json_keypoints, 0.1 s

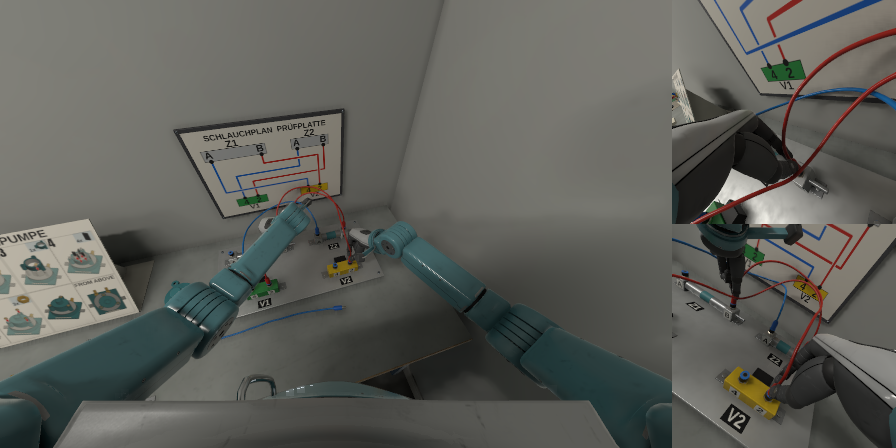R 493 -49 89, -8 24 -97, 94 33 1, 0, tips 16 36 124, 17 56 127, 7 44 71. L 569 193 92, 26 -6 -96, -26 -96 -1, 0, tips 16 -37 124, 16 -56 125, 6 -44 72. Base. Head 0 49. Camera 97 -1 689, 66 0 -75, 0 -100 0
{"right": {"points": [502.3, -77.8, 205.0, 483.7, -52.0, 88.8, 502.6, -45.4, 89.0], "thumb": [15.7, 36.2, 124.4], "index": [16.7, 55.9, 126.6], "middle": [6.5, 43.7, 71.2]}, "left": {"points": [537.9, 199.6, 207.6, 566.7, 182.9, 91.9, 572.0, 202.2, 92.1], "thumb": [15.9, -37.0, 124.5], "index": [16.1, -55.7, 125.3], "middle": [6.3, -43.9, 71.5]}, "base": [0.0, 0.0, 0.000], "head": [0.000, 0.852]}

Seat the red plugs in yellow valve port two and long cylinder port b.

{"right": {"points": [503.2, -78.6, 199.5, 483.5, -53.7, 83.4, 502.4, -47.1, 83.3], "thumb": [15.3, 44.7, 121.8], "index": [17.9, 45.8, 123.3], "middle": [6.5, 43.7, 71.1]}, "left": {"points": [537.7, 201.6, 194.7, 563.9, 185.0, 78.4, 569.1, 204.3, 78.5], "thumb": [16.1, -44.7, 122.6], "index": [17.2, -48.3, 123.0], "middle": [6.3, -43.7, 72.1]}, "head": [-0.002, 0.851]}
